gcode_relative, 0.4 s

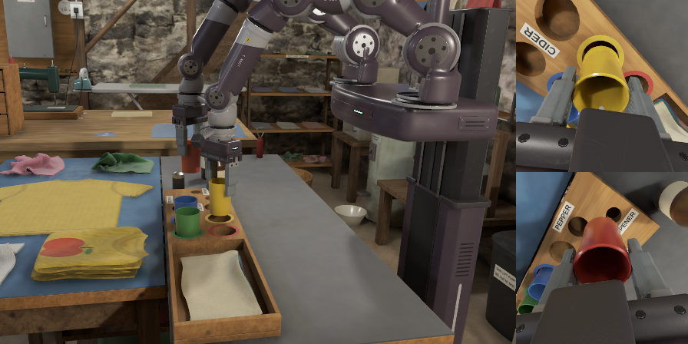R 517 -202 173, 0 0 -100, -71 -71 0, 58. L 458 -13 120, 0 0 -100, -57 82 0, 58. Base. Camera 606 1093 486, -20 -94 -28, -98 20 3

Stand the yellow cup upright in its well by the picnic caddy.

T1 G91 G1 X0.0 Y0.0 Z0.0 A0.0 B0.0 C0.0 S54.8
T2 G91 G1 X-1.0 Y-0.3 Z-10.2 A0.0 B0.0 C0.0 S55.2
